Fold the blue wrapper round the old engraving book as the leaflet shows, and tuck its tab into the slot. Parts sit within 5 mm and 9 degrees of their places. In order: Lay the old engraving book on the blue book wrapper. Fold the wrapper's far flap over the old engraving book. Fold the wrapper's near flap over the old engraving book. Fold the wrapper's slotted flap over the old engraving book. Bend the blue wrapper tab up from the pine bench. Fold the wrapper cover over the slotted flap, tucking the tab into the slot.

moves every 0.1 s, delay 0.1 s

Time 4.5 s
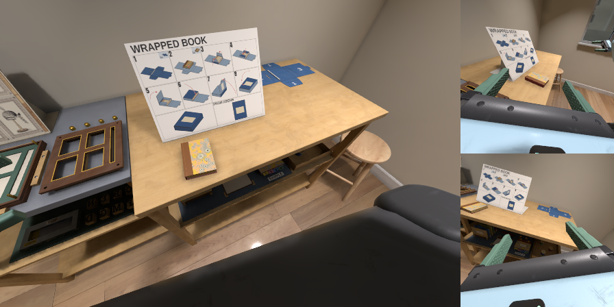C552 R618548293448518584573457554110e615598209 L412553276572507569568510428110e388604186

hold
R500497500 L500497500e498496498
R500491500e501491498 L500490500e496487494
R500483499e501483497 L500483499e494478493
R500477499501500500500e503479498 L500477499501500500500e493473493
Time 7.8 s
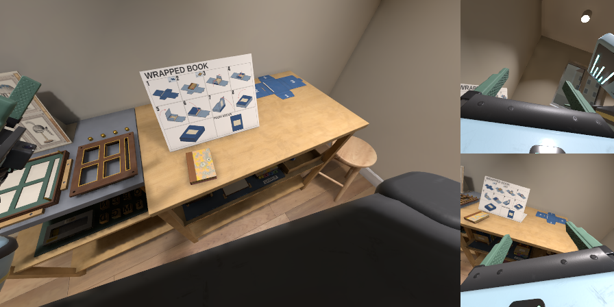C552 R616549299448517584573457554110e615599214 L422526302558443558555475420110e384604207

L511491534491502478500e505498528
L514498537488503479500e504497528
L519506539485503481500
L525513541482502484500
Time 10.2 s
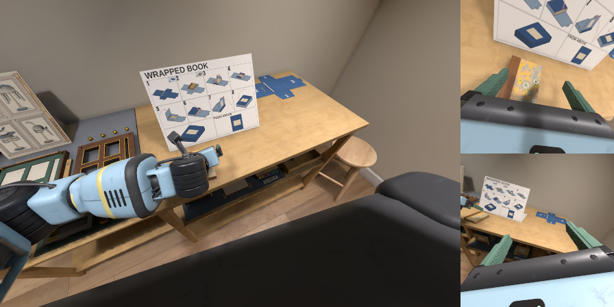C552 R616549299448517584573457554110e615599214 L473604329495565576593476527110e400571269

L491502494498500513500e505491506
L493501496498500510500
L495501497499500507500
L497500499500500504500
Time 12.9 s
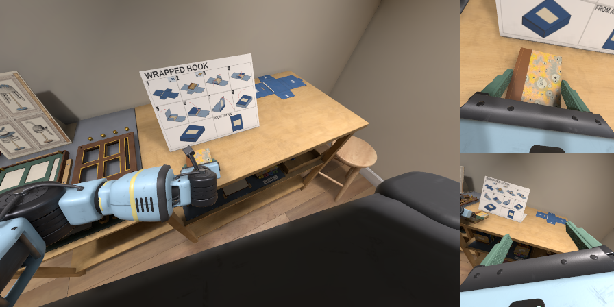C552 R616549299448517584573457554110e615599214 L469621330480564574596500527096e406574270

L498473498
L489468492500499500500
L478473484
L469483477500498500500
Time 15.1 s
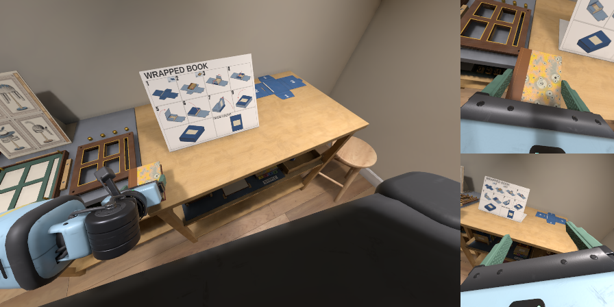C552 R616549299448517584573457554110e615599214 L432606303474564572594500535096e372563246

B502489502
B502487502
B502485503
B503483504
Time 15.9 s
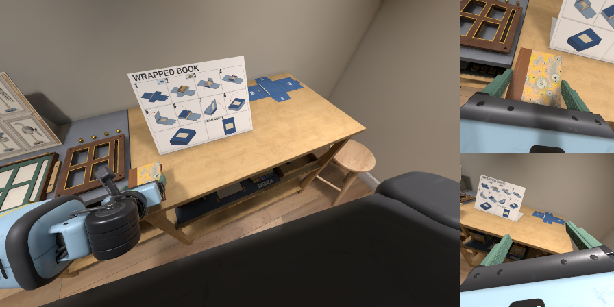C552 R616549299448517584573457554110e615599214 L432606303474564572594500534096e372563246

B504475505
B504473505
B504471505
B505470506
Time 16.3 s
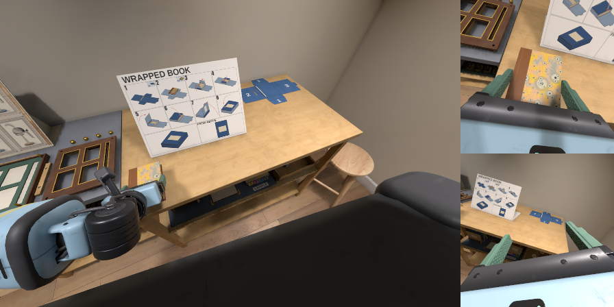C552 R616549299448517584573457554110e616599214 L432606303474565572594500535096e372563246

B505469506
B505468506
B505467506
B506466507
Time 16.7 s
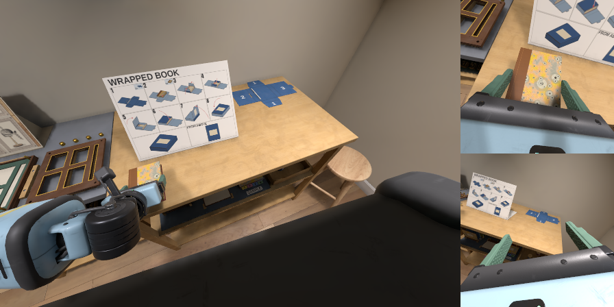C552 R616549299448517584573457554110e617599215 L432606303474564572594500535096e373563246

B506464507
B506463507
B506463507
B506462507
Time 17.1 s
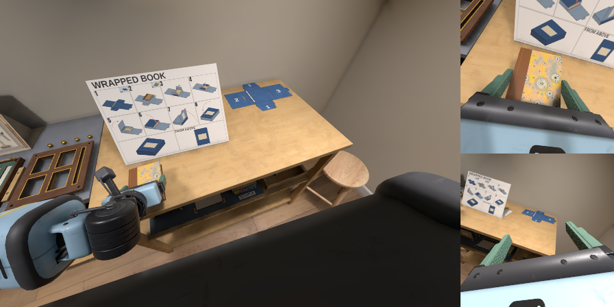C552 R616549299448517584573457554110e615599214 L432606303474564572594500535096e372563246

L500500500 B506461508
B506461508
B506461507
B506461507
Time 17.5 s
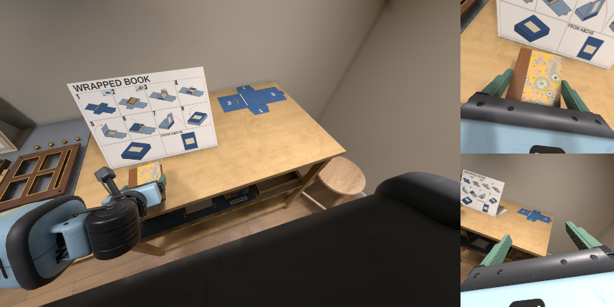C552 R616549299448517584573457554110e615599214 L432606303474564572594500535096e372563246

B507461508
B507461508
B506460508
B506460508
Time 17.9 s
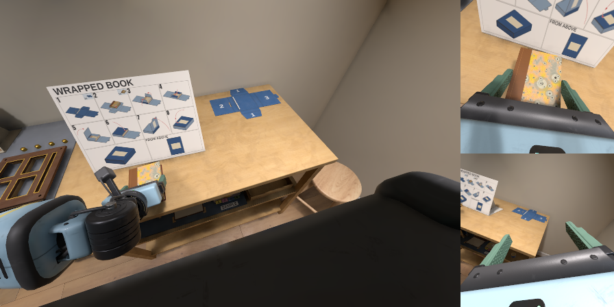C552 R616549299448517584573457554110e615599214 L432606303474564572594500535096e372563246

B506460507
B506461507
B506462507
B506463508
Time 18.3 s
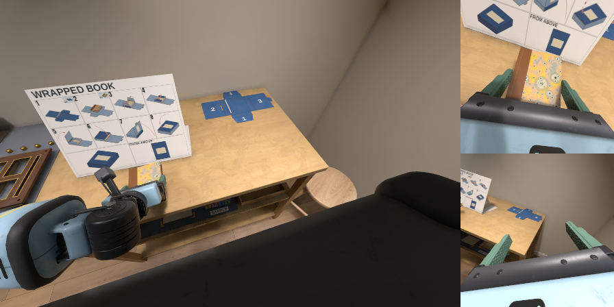C552 R616549299448517584573457554110e615599214 L432606303474564572594500535096e372563246

B506463507
B506463507
B506464507
B506465507
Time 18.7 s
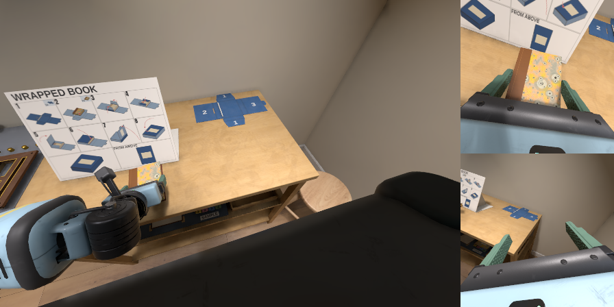C552 R616549299448517584573457554110e615599214 L432606303474564572594500535096e372563246

B505467506
B505468506
B505469506
B505470506
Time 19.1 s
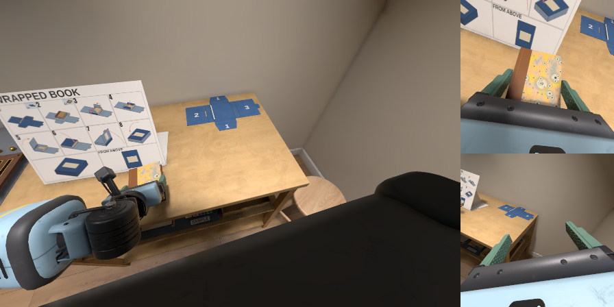C552 R616549299448517584573457554110e615599214 L432606303474564572594500535096e372563246

B505472506
B504473505
B504474505
B504476505
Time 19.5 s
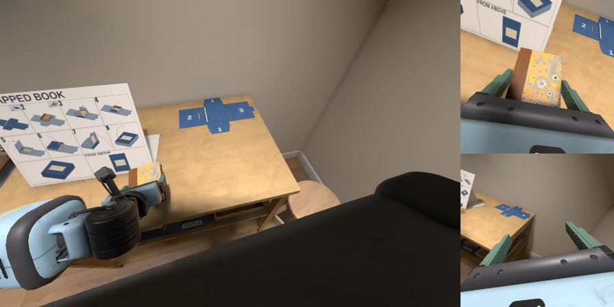C552 R616549299448517584573458554110e615599214 L432606303474565572594500535096e372563246

B503478504
B503479504
B503481503
B503483503
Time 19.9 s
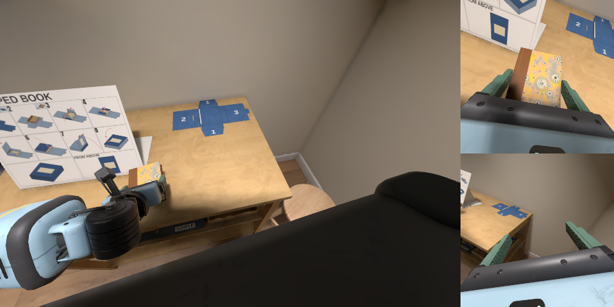C552 R616549299448517584573458554110e616599215 L432606303474565572594500535096e373563246

B502485503
B502487503
B502489502
B502491502
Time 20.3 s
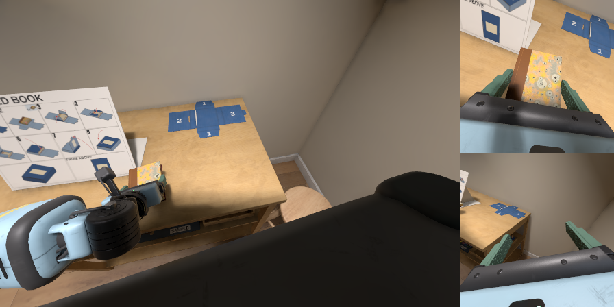C552 R616549299448517584573457554110e615599214 L432606303474564572594500535096e372563246

B501493501
B500495501
hold
hold
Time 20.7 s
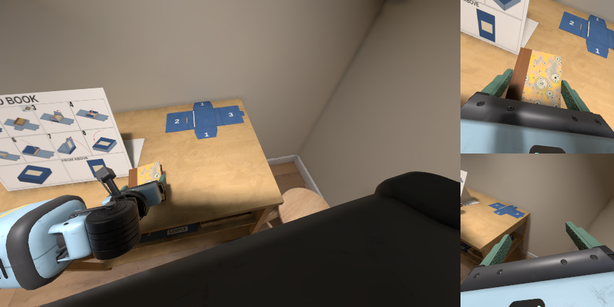C552 R616549299448517584573458554110e615599214 L432606303474565572594500535096e372563246

hold
hold
hold
hold
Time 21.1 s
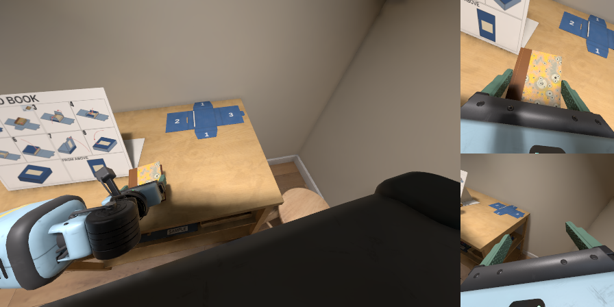C552 R616549299448517584573457554110e616599214 L432606303474564572594500535096e372563246

hold
R499500501500500501500
R499500502501499502500
R499500504502499503500
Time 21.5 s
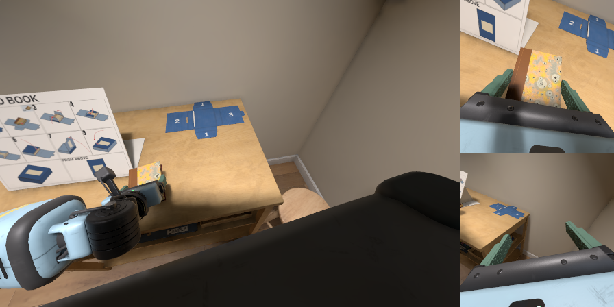C552 R616549300448517584573458554110e615599214 L432606303474564572594500535096e372563246

R498499506502498504500
R497499507503498506500
R496499509504497507500e496505505
R495499510504497508500e496505505
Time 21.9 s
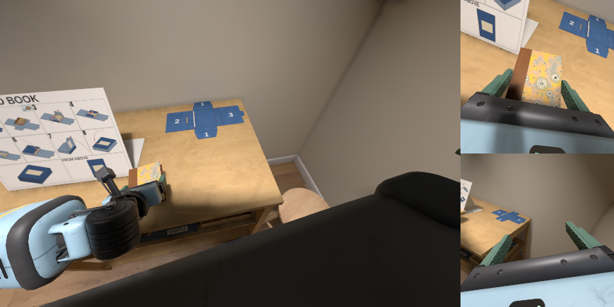C552 R615549302445511583574461554110e614601216 L432606303474564572594500535096e372563246

R495498512504497509500e495507508
R495498513505497511500e494508510
R495498515505496512500e493509511
R494498517506496513500e492509513
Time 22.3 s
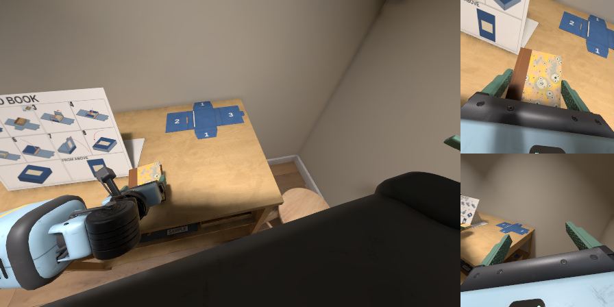C552 R613548307440497580577468556110e612604220 L432607303474564572594500535096e372563246

R494498519506496514500e491510514
R493498520505496516500e490510515
R493498522505496517500e489510516
R492499524505496517500e488510517
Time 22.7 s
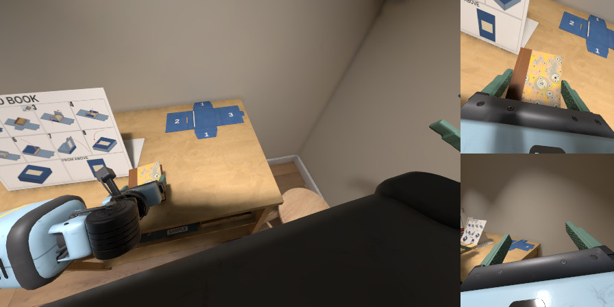C552 R610547317438474574579482559110e608608226 L432606303474564572594500535096e372563246

R492499527504496518500e488510519
R490500529504496520500e487510520
R489501531503495520500e486509521
R487502533502495520500e485508523
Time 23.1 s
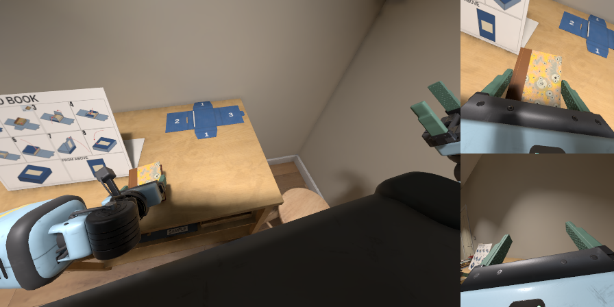C552 R606547329444452568577501564110e603613234 L432606303474565572594500535096e372563246

R484502536500495520500e484508524
R481504538499495521500e483507524
R477505540498495521500e482505524
R472507542496494520500e481504526
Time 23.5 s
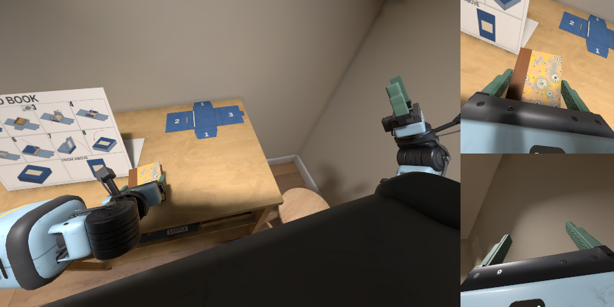C552 R598549346457435563568524570110e596616245 L432606303474564572594500535096e372563246

R466507544494493519500e481503527
R460508545492493518500e481501527
R454508544491492516500e480499527
R448509542490491514500e480498527
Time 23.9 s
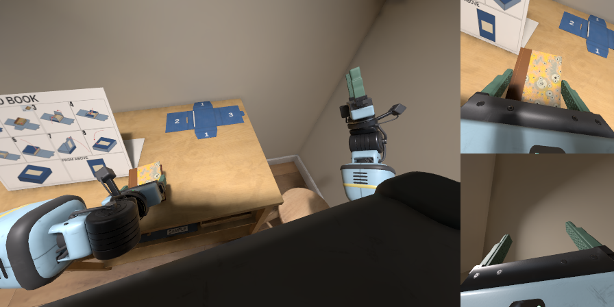C552 R582552366470431566549548573110e587617257 L432606303474564572594500535096e372563246

R441510541488491512500e480497527
R433510539487491510500e480495527
R427510535486490508500e480492527
R422510530486489506500e480490526
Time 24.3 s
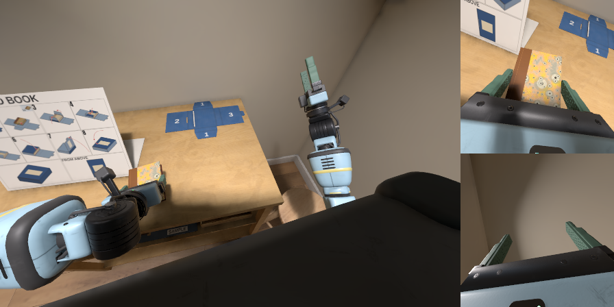C552 R555556384472438573528567568110e577616270 L432606303474564572594500535096e372563246

R418510524486489503500
R414512518485489499500
R413513511485489496500
R414514504486489495500
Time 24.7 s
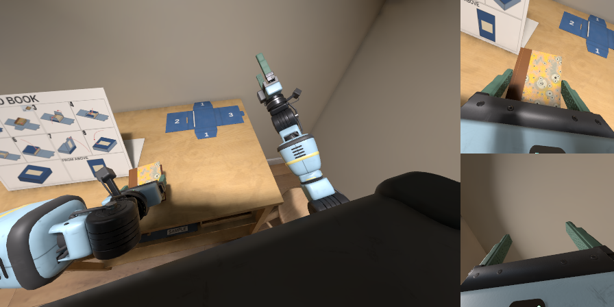C552 R517561395461454579516582555110e567611282 L432607303474564572594500535096e372563246

R415516499486489492500e483483523
R419518494487489489500
R423521489489490487500
R429524485490491485500
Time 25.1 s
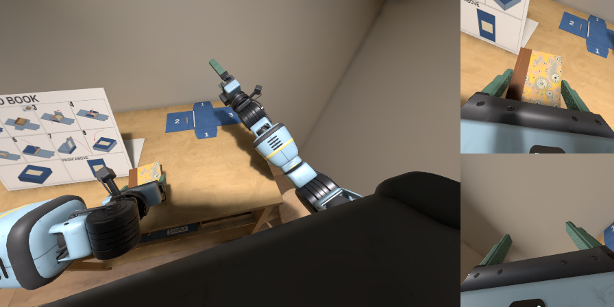C552 R484567394445473579517589543110e558604292 L432607303474564572594500535096e372563246

R436526482490492483500e484480518
R444527481492493482500e484481516
R451529480493494481500e485479516
R460530482494496480500e487478516
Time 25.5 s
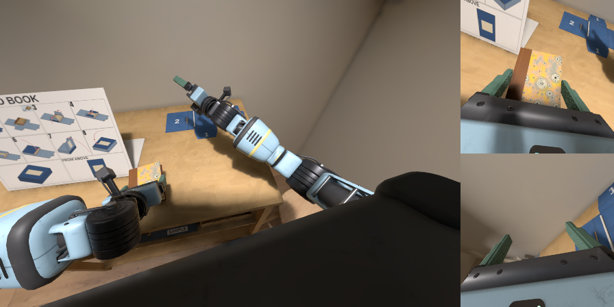C552 R452580386432502573537587532110e550596299 L432607303474565572594500535096e372563246

R468529483496496480500e487478514
R476530485497497480500e488479512
R484528489498499480500e489478511
R491528491499500479500e489479510
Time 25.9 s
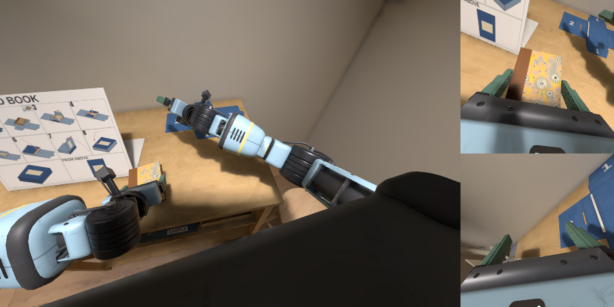C552 R439593379433527569561574530110e544587305 L432606303474564572594500535096e372563246

R496525494500500480500e490480509
R501522497500501481500e490481508
R506519500501502482500e491482507
R509516503502503482500e492482506
